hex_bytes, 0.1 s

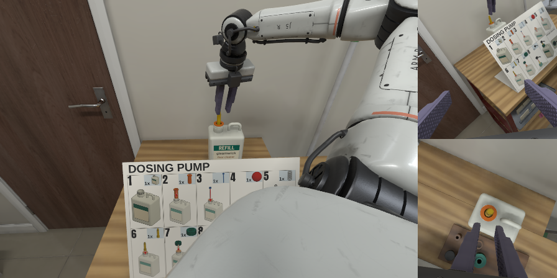R 48 284 579, -8 95 29, 95 -2 31, 26. L -365 213 -1, 36 48 80, 84 21 -50, 128. Head -58 35. Camera 560, 0 58 82, 100 0 0

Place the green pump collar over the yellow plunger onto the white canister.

7477FC8278147C87117C7800800800800800800000800800
